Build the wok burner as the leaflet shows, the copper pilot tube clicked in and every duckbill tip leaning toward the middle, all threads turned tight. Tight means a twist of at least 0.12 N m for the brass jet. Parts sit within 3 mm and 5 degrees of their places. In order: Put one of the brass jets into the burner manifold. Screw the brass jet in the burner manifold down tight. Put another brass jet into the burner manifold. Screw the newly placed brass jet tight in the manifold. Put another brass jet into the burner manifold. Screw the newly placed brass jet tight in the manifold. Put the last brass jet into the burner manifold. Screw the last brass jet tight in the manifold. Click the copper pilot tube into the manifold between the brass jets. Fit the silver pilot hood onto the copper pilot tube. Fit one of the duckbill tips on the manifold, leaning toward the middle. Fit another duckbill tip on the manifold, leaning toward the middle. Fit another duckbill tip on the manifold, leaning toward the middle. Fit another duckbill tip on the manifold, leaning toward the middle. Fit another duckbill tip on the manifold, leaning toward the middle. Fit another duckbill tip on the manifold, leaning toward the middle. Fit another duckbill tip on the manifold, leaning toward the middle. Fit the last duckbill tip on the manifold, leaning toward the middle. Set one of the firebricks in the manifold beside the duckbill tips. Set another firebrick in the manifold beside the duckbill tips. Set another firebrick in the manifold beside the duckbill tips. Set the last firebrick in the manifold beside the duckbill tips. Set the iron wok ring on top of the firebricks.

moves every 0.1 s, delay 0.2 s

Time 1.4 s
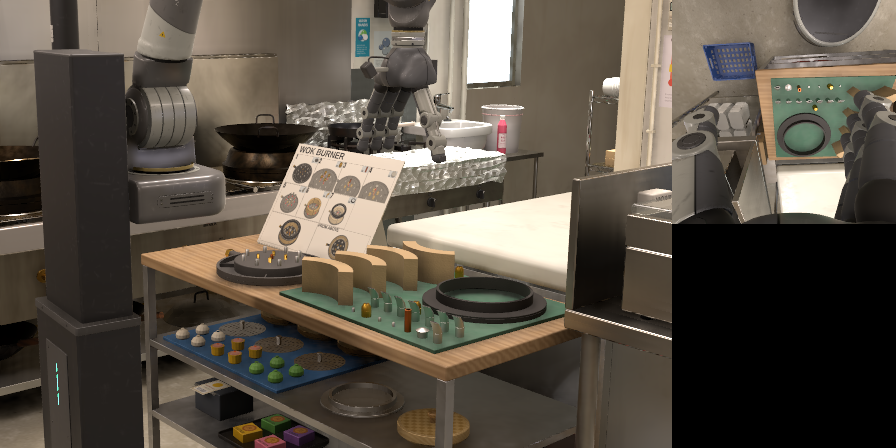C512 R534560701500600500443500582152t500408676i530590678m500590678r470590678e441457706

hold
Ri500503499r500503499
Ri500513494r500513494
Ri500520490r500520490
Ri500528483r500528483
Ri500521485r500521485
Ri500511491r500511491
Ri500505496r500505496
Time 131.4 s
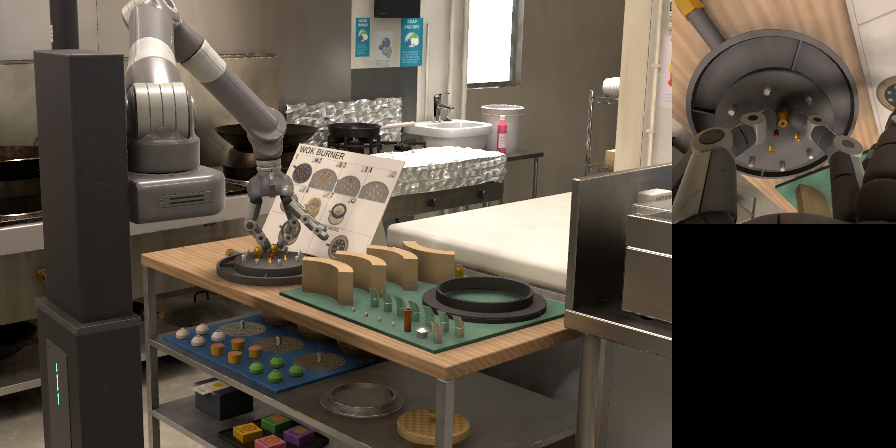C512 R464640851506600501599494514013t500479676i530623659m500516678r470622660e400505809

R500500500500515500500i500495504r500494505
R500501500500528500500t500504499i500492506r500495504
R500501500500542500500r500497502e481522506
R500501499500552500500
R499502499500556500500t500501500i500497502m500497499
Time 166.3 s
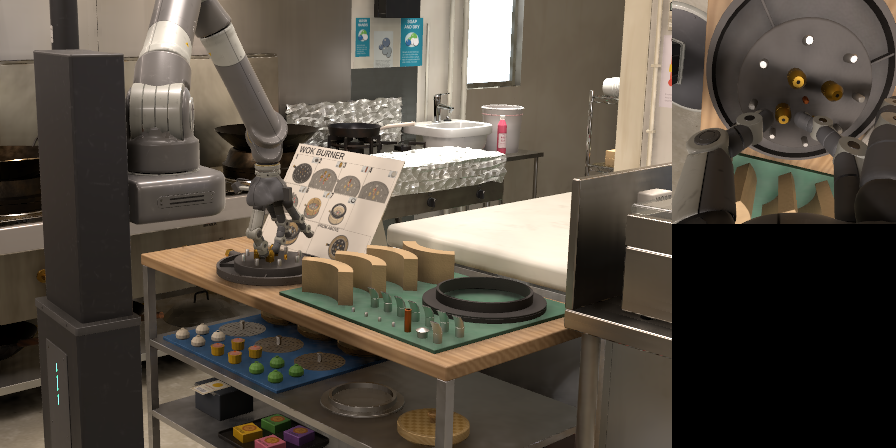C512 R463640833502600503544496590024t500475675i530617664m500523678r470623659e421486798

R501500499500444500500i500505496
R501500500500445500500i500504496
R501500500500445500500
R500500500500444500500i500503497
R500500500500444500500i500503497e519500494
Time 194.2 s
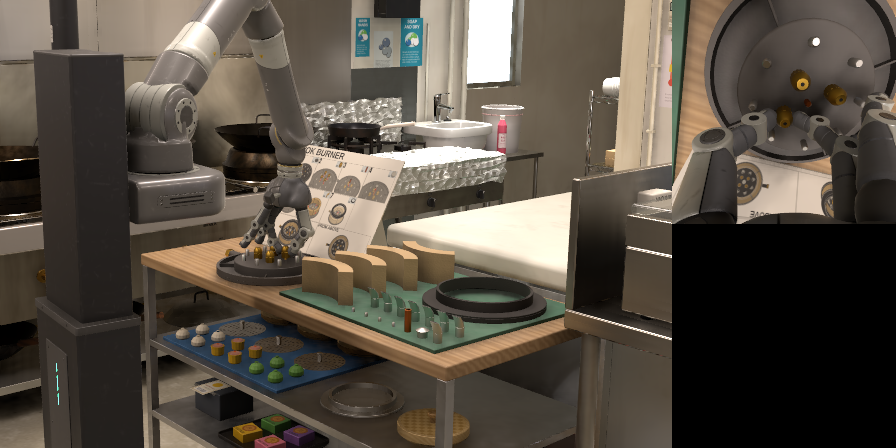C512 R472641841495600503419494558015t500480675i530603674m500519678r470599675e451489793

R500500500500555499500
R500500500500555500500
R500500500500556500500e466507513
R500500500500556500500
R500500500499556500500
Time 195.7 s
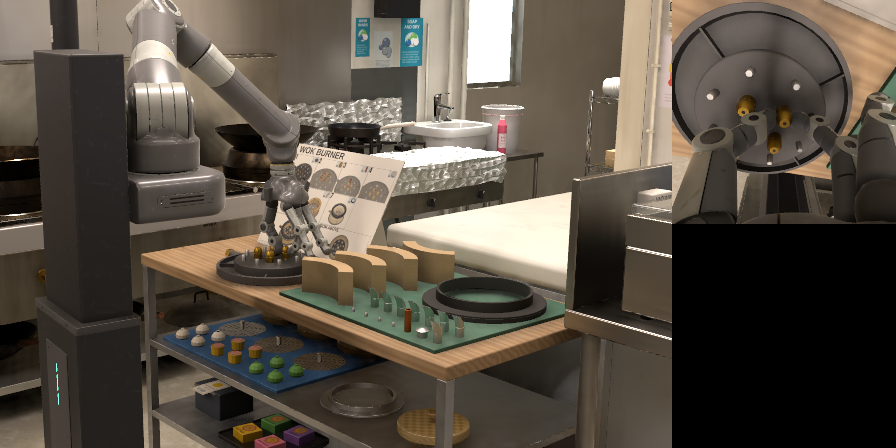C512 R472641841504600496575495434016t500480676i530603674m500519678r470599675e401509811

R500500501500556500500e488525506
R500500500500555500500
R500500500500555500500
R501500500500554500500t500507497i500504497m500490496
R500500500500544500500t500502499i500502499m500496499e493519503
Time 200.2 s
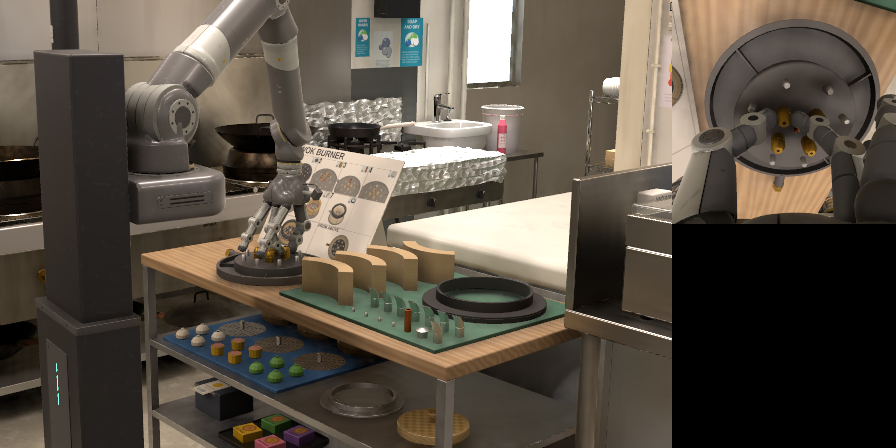C512 R472641841496600495433494426016t500479675i530611668m500518677r470613666e463491788

R500501500500525500500i500495503r500492505
R500501500500540500500i500497501r500492504
R500501500500551500500i500498501r500492504
R500501500500556500500i500497501r500494503
R500501500500557500500i500496502e481495507
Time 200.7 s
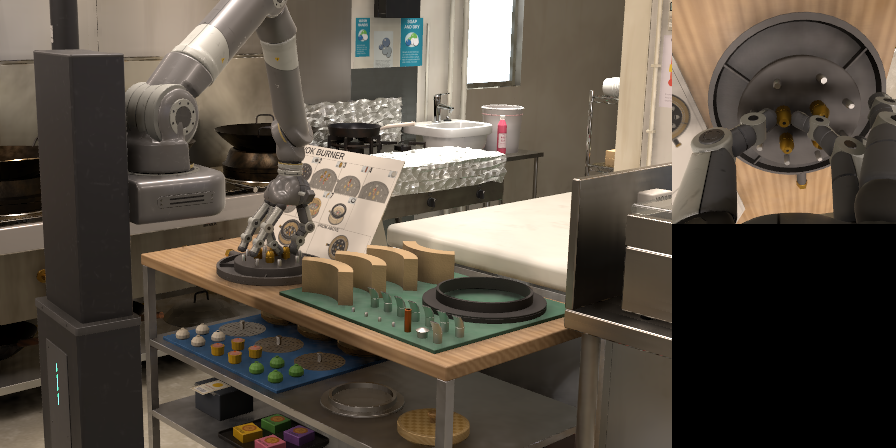C512 R472641841494600497411494455016t500479675i530603673m500518677r470601673e461491789

R500501500500557500500
R500500500500557499500i500496502
R500500500500557499500
R500501501500556500500
R501501501500556500500e472501512
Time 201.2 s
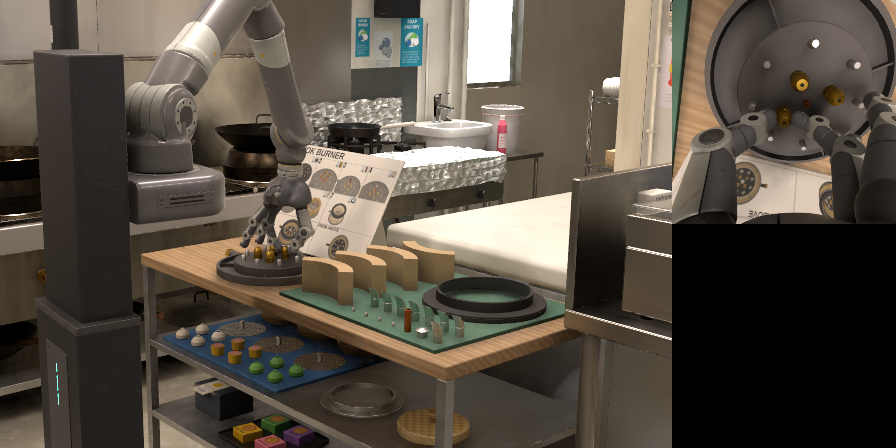C512 R472641841495600503418494557016t500479675i530599675m500518677r470595676e451488792

R501500500500556500500i500498501
R500500500500556500500
R500501500499556500500
R500500500499556500500
R500500500500556499500e461513515
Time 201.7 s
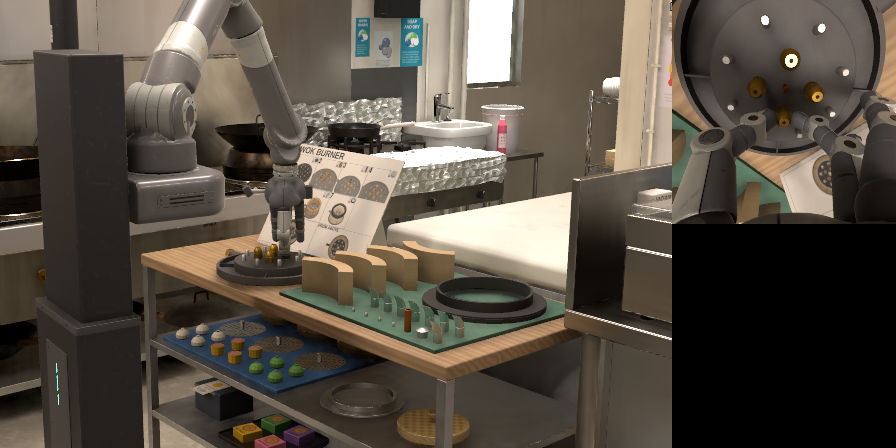C512 R472641841500600506513494599016t500479675i530596676m500518677r470595676e436488797

R500501500500556499500
R500500500500556500500
R501500500500556500500
R501500500499556500500
R500500500499556500500e467527512
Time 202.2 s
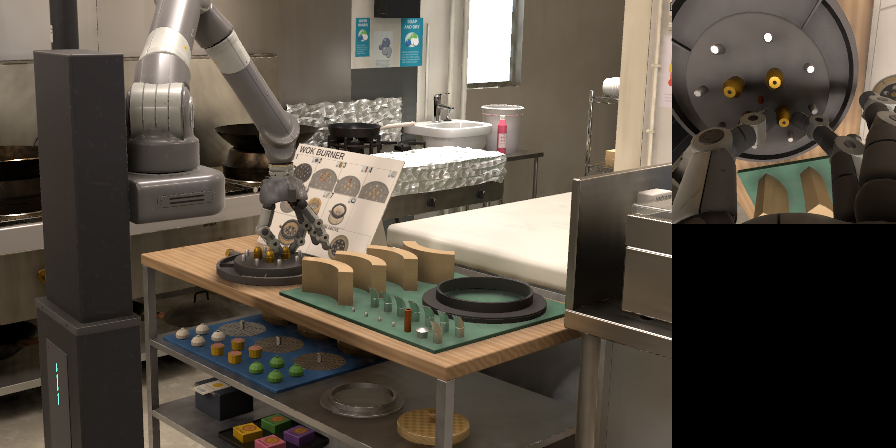C512 R472641841505600502594494535016t500479675i530596676m500518678r470595676e416495805

R500500500500556499500
R500500500500555499500
R500500500500556500500
R500500501500556500500
R500500500500556500500e486528508
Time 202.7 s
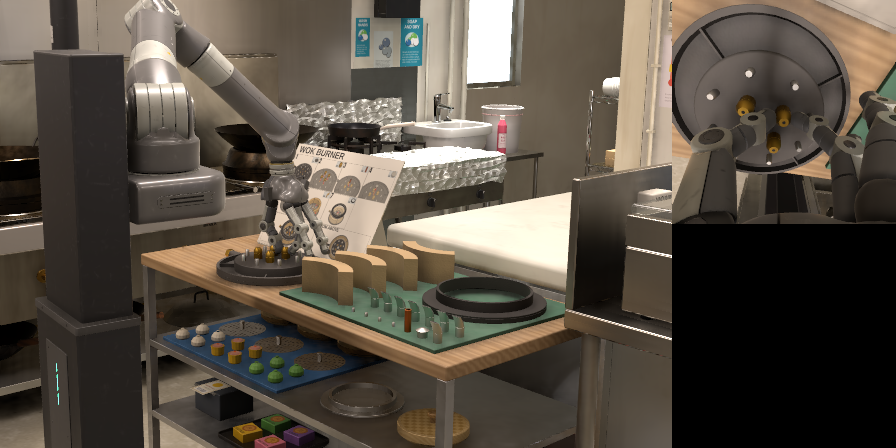C512 R472641841505600496575494434016t500479676i530596676m500518678r470595676e400509811

R500500500500556500500
R500500501500556500500
R500500501500556500500
R500500500500554500500t500506497m500490496
R500500501500544500500t500502499m500497499
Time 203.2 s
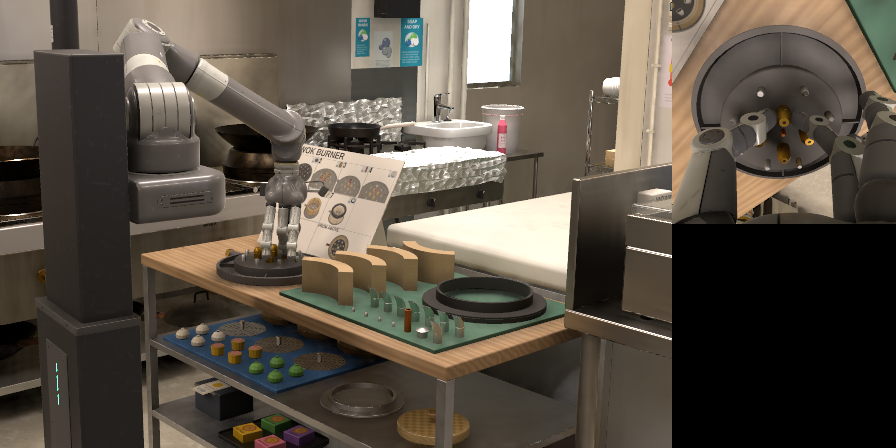C512 R472641841499600494477494403016t500479676i530596676m500518678r470595676e393522814

R500500501500531500500t500499500m500501500e496514502
R500500500500516500500t500498500m500502500
R500500500500505500500t500496500m500502499
hold
Rt500499500m500501500
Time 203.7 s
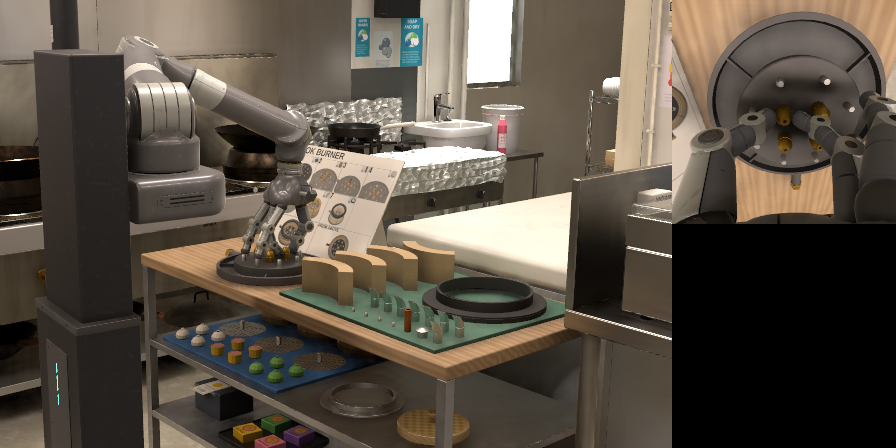C512 R472641841495600496419494442019t500478675i530596676m500520678r470595676e390530816

R500500499
Ri500508496m500501500r500509496
R500500499t500499500i500517490m500501500r500517491
Ri500521487r500520488
R500500499i500519487r500518487
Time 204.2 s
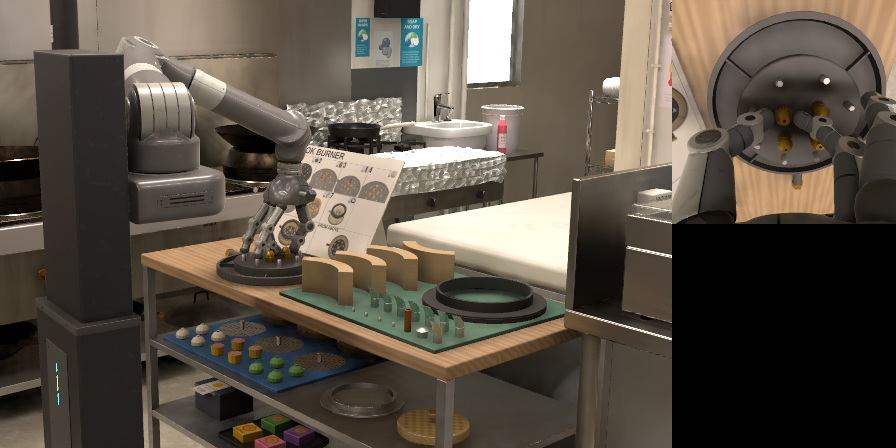C512 R472641841495600496419494442023t500476675i530600674m500522678r470600674e390530816

Ri500513490r500513490
Ri500507494r500509493
Ri500503497r500505496
R500499500501493500500i500504496r500502498
R500498500501482499500
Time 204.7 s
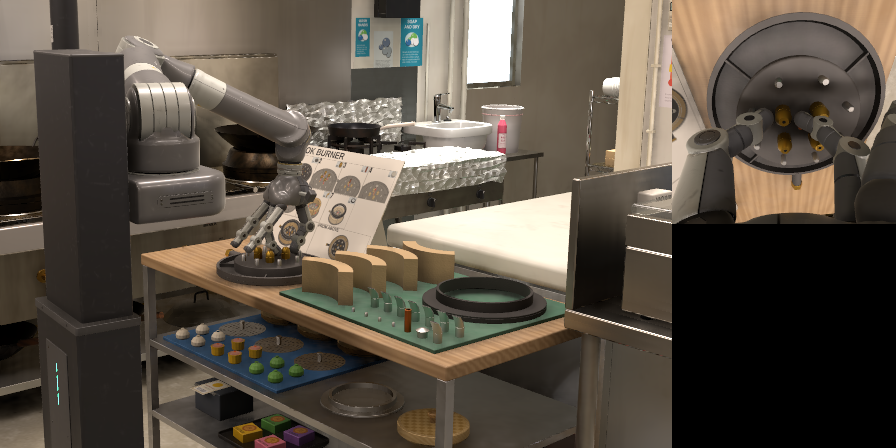C512 R472641841495600496419494442025t500475675i530621660m500523678r470623658e390530816

R500497499501468499500r500501499
R499498499501454499500i500503497r500504496
R500498500501446499500e507479496
R500499500501444500500r500504497
R500499499500444500500i500503497
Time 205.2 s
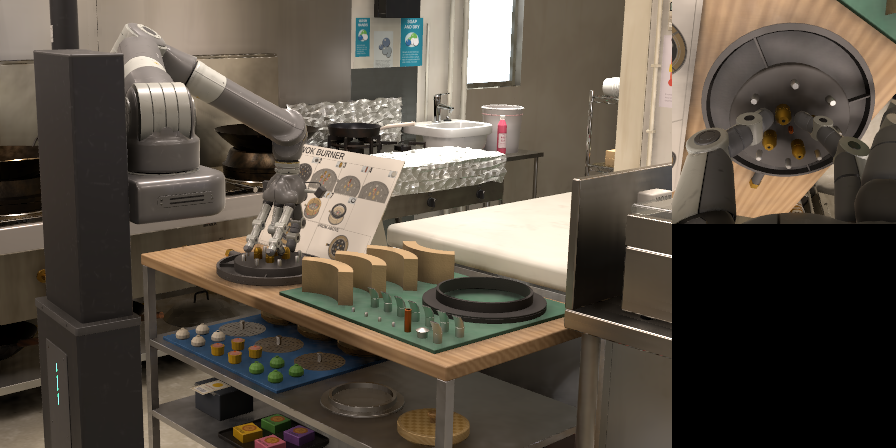C512 R472640841499600496464496407025t500475675i530621661m500523678r470622659e392524814

R500499499500444500500r500502498
R499499500500444500500i500503497e514478494
R500500500500444500500i500503497
R500500499500444500500i500503497
R500499499500445500500i500506494
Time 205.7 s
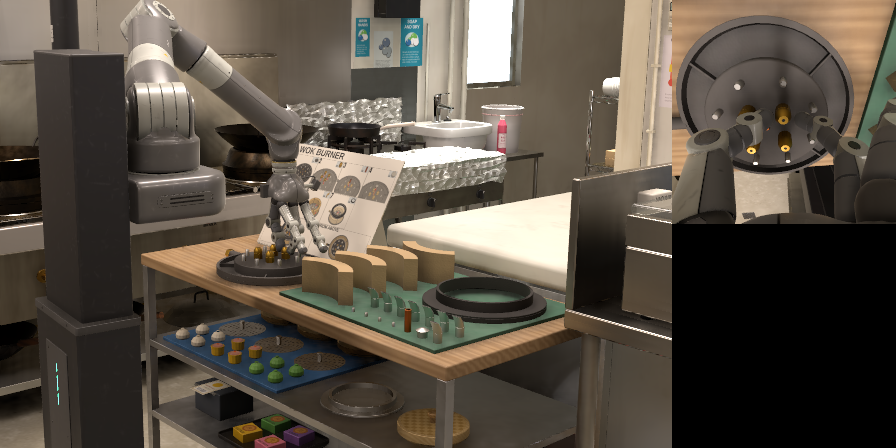C512 R472640841502600497565496424025t500475675i530619662m500523678r470625656e399511811

R500499499500445500500
R500499500500444500500e526480491
R500500500500444500500
R500500499500444500500
R500499499500444501500
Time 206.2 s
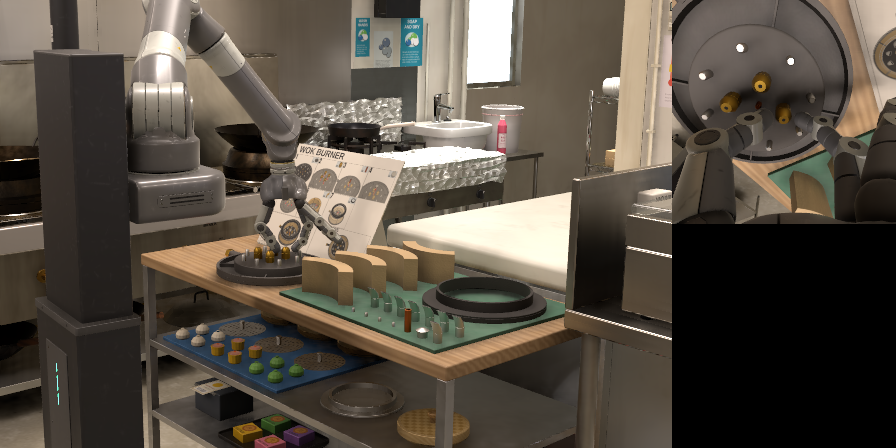C512 R472640841504600501597496522025t500475675i530619662m500523678r470625656e412498807

R501499499500445501500e530488489
R501500500500444500500
R500500500500444500500
R501499500500445500500
R501500499500444501500
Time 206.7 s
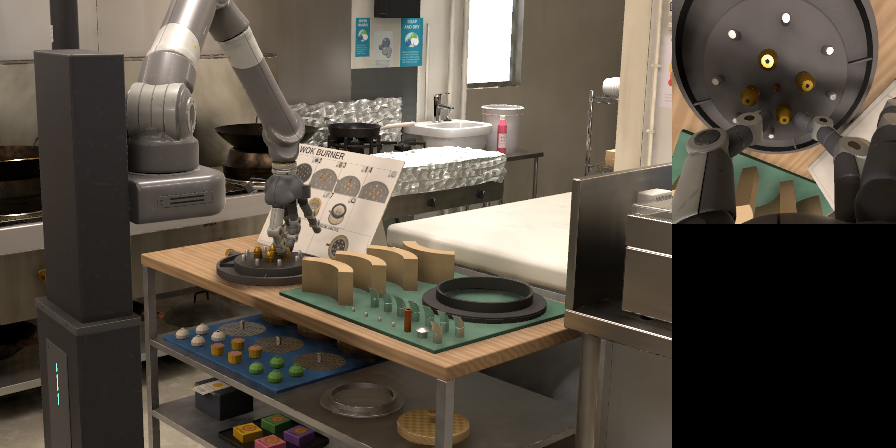C512 R472640841501600503526496597025t500475675i530619662m500523678r470625656e428490800

R500500499500444501500e526497490
R501500500500445500500
R500500500500445500500
R500500500500444500500
R501500500500444500500
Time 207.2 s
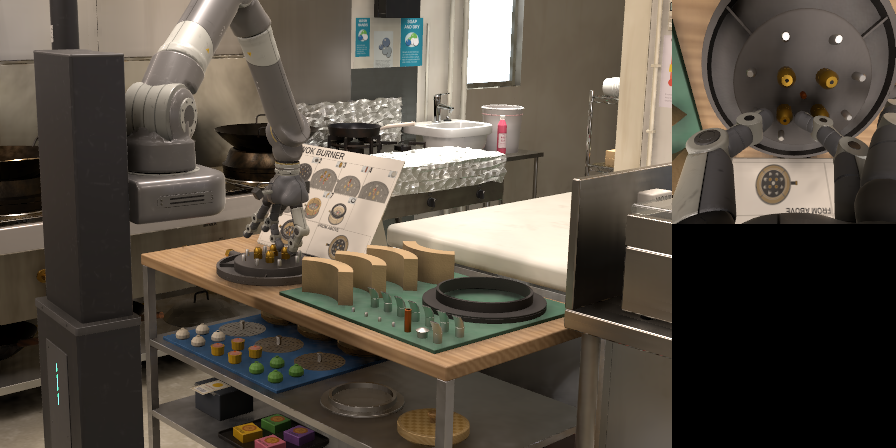C512 R472640841498600502427497568025t500475675i530619662m500523678r470625656e443488795

R500500500500445501500e519502493
R500500500500445501500t500504500m500496500
R500500500500444500500
R501501500500451501500m500496500
R500503500499462502500t500501500m500499500r500499501
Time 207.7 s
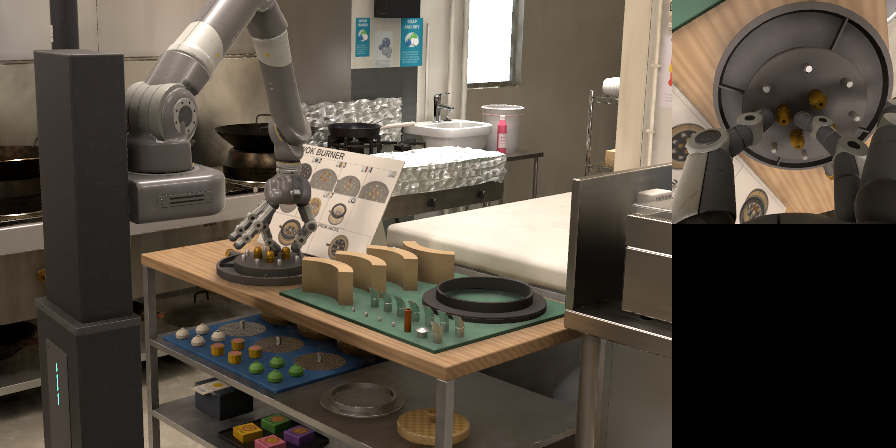C512 R472640841497600499405496468022t500476675i530619662m500521678r470625656e455488790

R500503500498483502500t500503499i500504497m500494498r500496503e514507497
R500502500499509501500t500507498i500500499m500489496r500493506
R500501500500531500500t500509497i500495504m500487495r500493506
R500501500500546500500i500492506r500492506
R500500500500554500500i500492506m500487495r500492506
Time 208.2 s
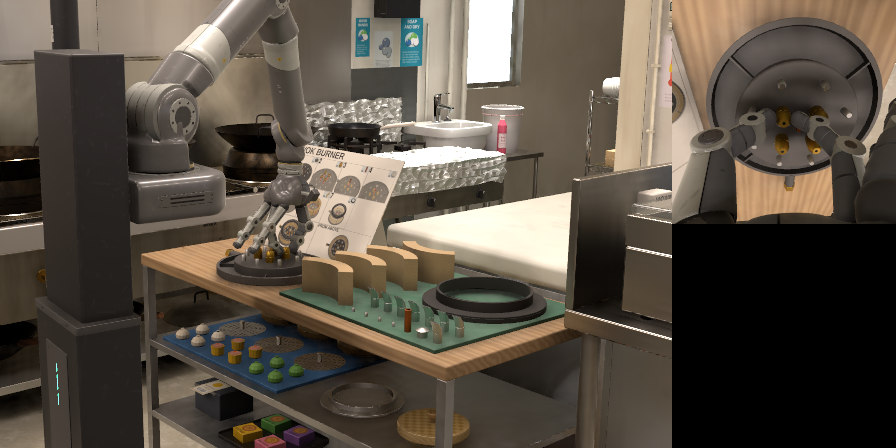C512 R472641841495600496420494440016t500479675i530619662m500518677r470620661e462491788

R500500500500556500500i500492506r500492506
R500500500500556500500i500492505r500492505
R500500500500557500500i500493504r500492505e478496508
R501500500500556499500i500496502r500492505
R501500500500556499500i500495503r500492505
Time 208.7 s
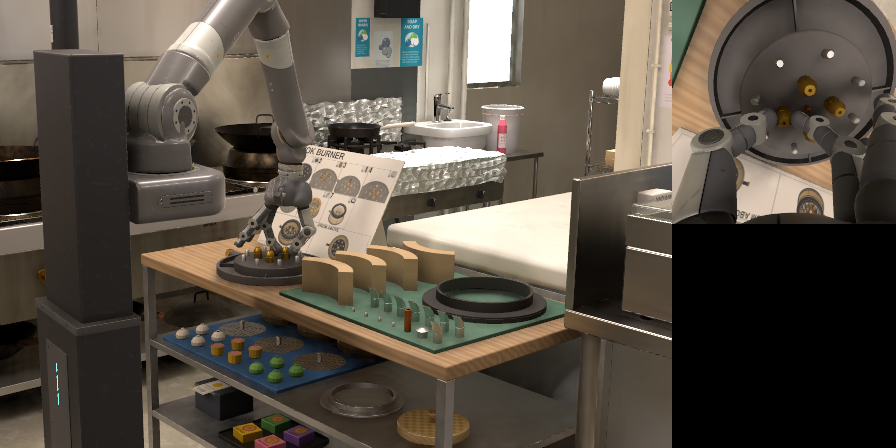C512 R472641840494600502408493539016t500480675i530607671m500518677r470608670e456489790

R501500500500556500500i500494503
R501500500500556500500
R501500500500556500500e468503513
R501500500500556500500i500497501
R501500499499556499500
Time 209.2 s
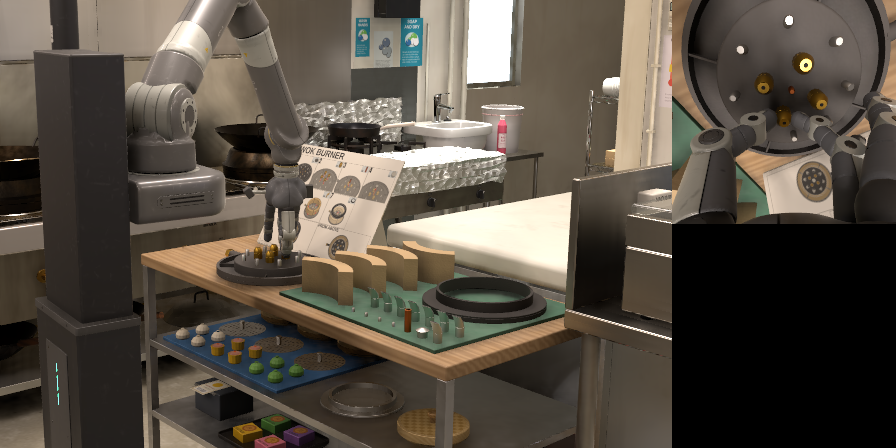C512 R471641841499600506491494599016t500480675i530599675m500518677r470599675e442487795

R501500499499556500500i500497501
R501500499499555500500
R501500499499556499500
R501501499499556499500e462519514
R501501499500556500500
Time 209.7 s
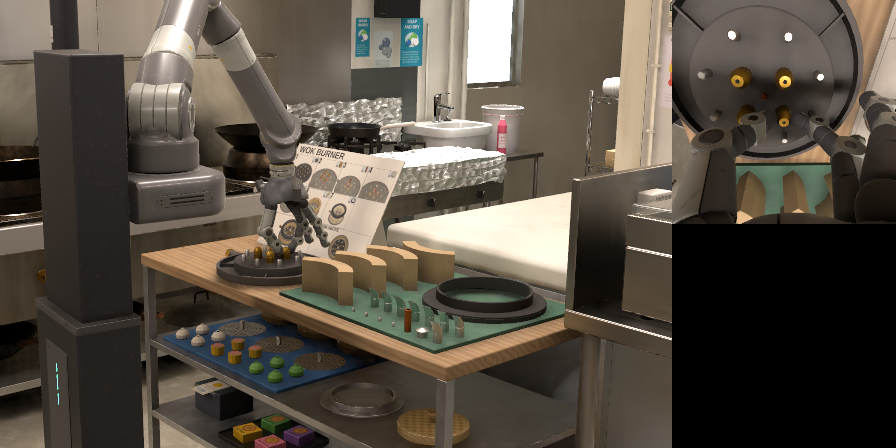C512 R472641841504600503583495555016t500479675i530595676m500518677r470599675e423492802

R501500498500556500500e467524512
R500500498499556500500
R500501499499556499500
R500501499499556500500
R500500499500555500500
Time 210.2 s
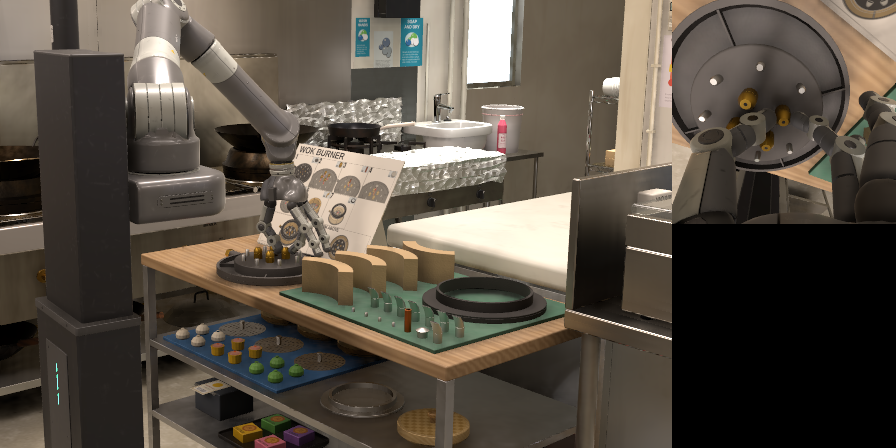C512 R472641841505600497587494452016t500479675i530595676m500517677r470599675e405504809

R500500499500556500500e483526507
R500500499500556500500
R500500500500556500500
R500500500500556500500
R500500500500556500500
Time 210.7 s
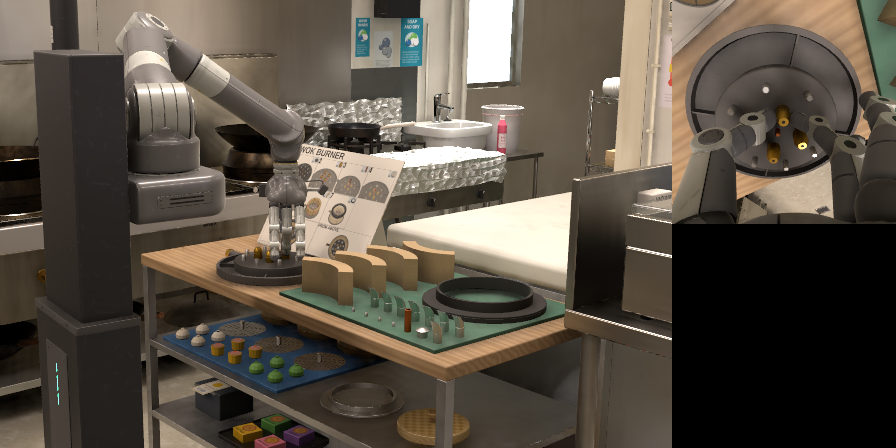C512 R472641841500600494498494400016t500479675i530595676m500517677r470599675e395518813

R500500500500549500500t500505498m500494498e493521504
R500500500500538500500t500499500m500499500
R500500500500524500500t500498500m500501500
Rt500497500m500502500
hold
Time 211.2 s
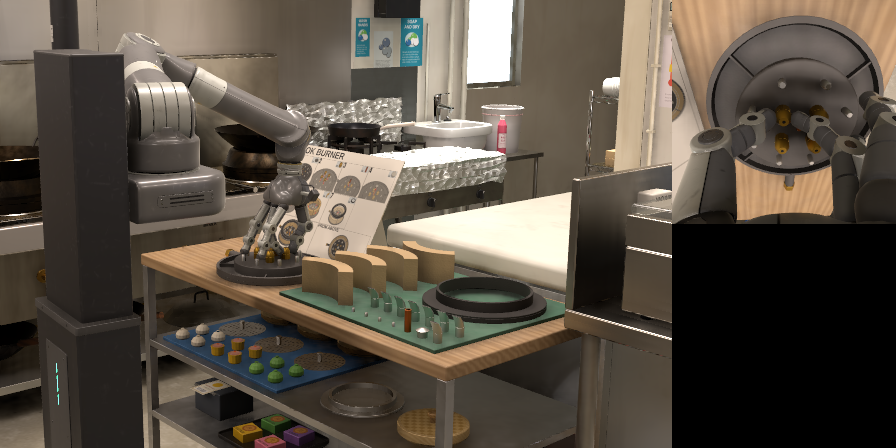C512 R472641841495600496421494439018t500478676i530595676m500519677r470599675e391529815

R500500500500500500500t500499500
R500500500
hold
R500500500500493500500
R500499500501482500500
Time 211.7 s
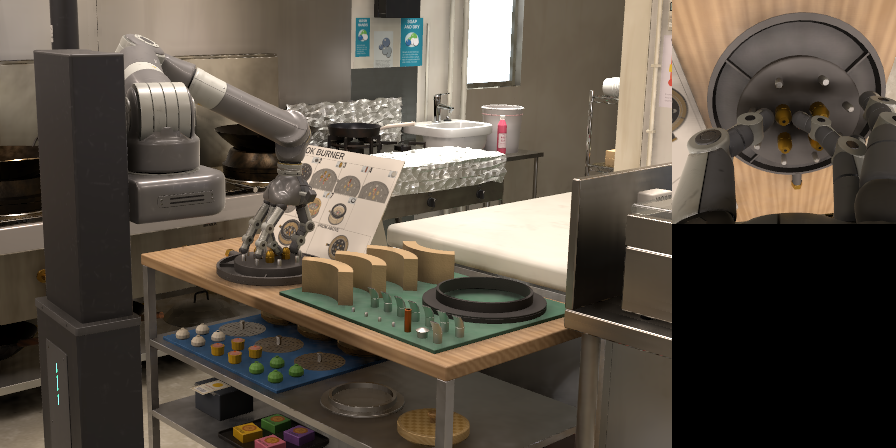C512 R472641841495600497419494442021t500476676i530595676m500520677r470599675e390529816

R500497500501468499500
R500497499501454499500
R499497499501446499500e506478495
R500498499501444499500i500512494m500501500r500511494
R500499499501444500500t500499500i500520489m500502500r500518488
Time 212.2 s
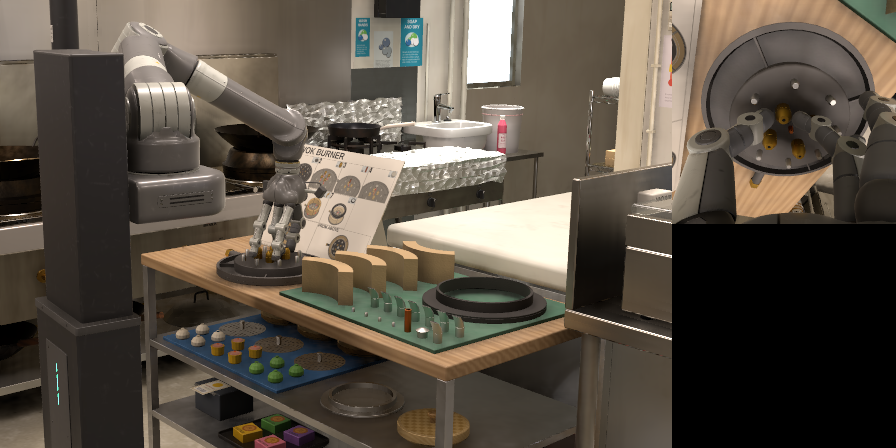C512 R472640841498600496464496407021t500476676i530595676m500520677r470599675e392523814

R500500500500444500500i500520488r500517488
R500500500500444500500i500516489r500508494e515479494
R500499500500444500500i500511491r500507494
R500499500500444500500i500507494r500506495
R500500499500444500500i500503497r500505496
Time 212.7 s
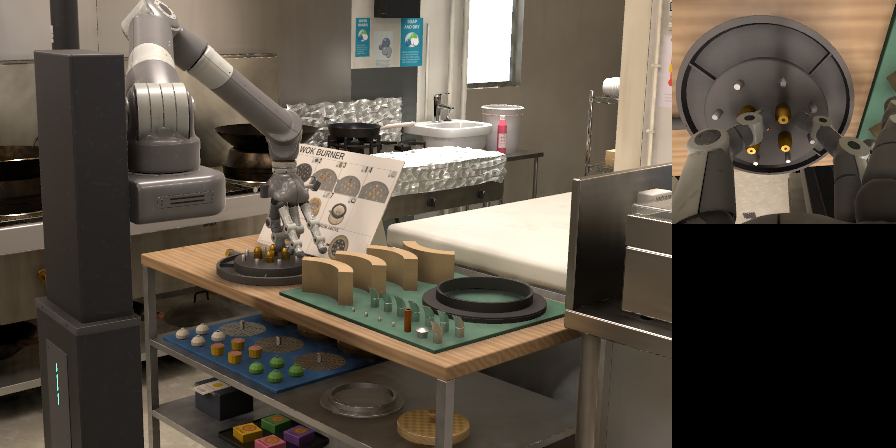C512 R472640841502600497565497424024t500475676i530619662m500522677r470614666e399510811

R500500499500444500500i500505496r500506495e524478491
R500499499500444500500r500505496
R500499499500444500500r500505496
R500500499500444501500i500501499r500505496
R501500499500444501500r500505496e530486490
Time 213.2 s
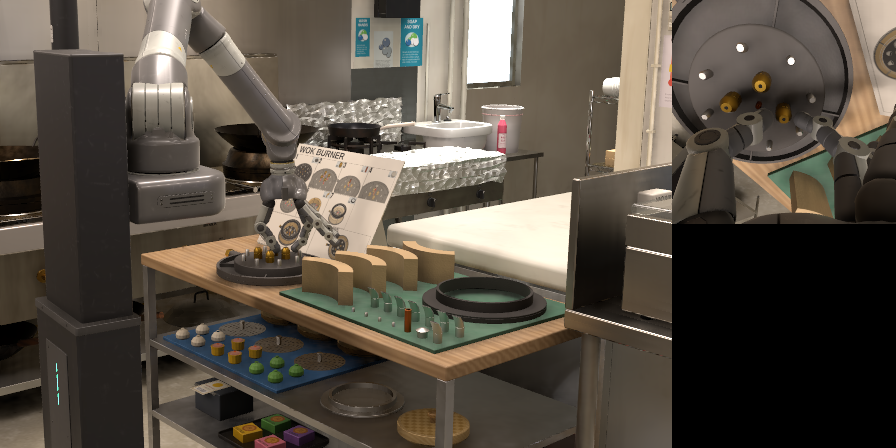C512 R472640841504600501597496522024t500475676i530624657m500522677r470619662e412498806

R501499500500444500500
R500499500500444500500r500502498
R500500500500444500500r500502498
R501500500500445500500
R501500499500445501500r500503497
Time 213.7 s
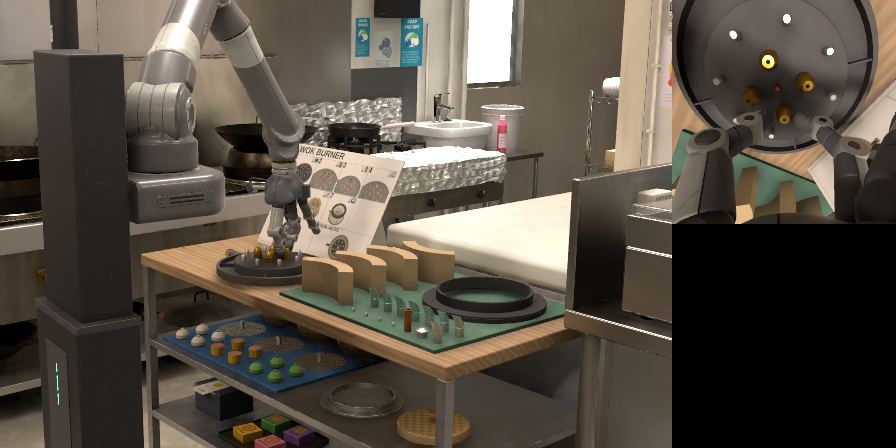C512 R472640841501600503525497597024t500475676i530625657m500522677r470623659e429490800

R500500500500445501500e526498490
R501500500500445500500
R500500500500444500500
R500499500500444501500
R501500500500444501500e520502492
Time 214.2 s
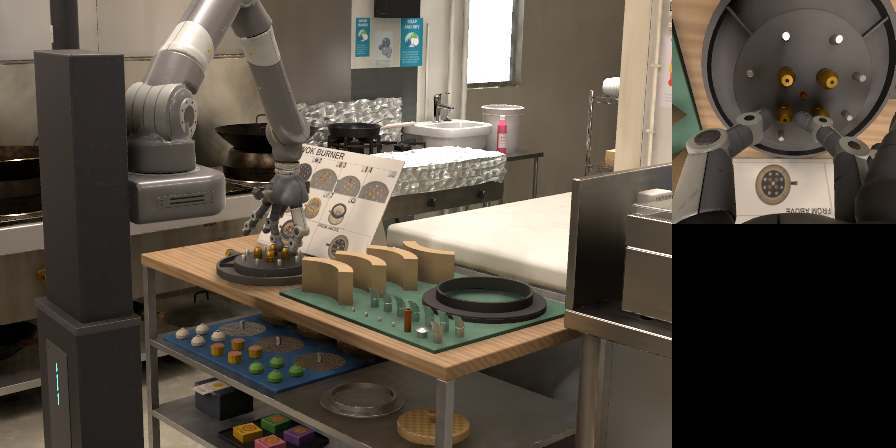C512 R472640841498600502427497568024t500475676i530625657m500522677r470622659e444488794

R501500500500445500500
R499500500500445500500t500504500m500497500r500502498
R500500500500445500500
R501501500500451501500t500504500m500497500
R500503501499462502500t500501500m500499500r500503497
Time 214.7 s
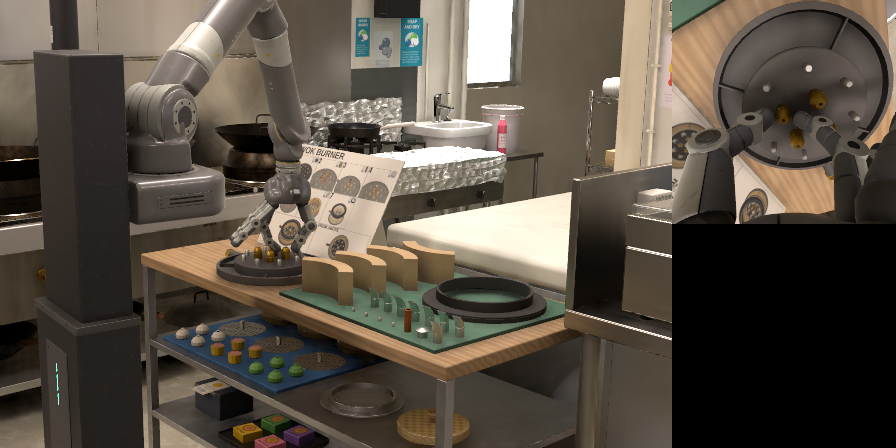C512 R472640841497600499406497467022t500476676i530625657m500521677r470622660e456488790

R500503500498483502500t500503499i500497502m500495499r500502498e514507498
R500502499499508501500t500507498i500493506m500489497r500498501
R500501499500531500500t500509497i500493506m500487495r500495504
R500501499500547500500i500492506r500493505
R500501500500554500500t500509497i500492506m500487496r500495504
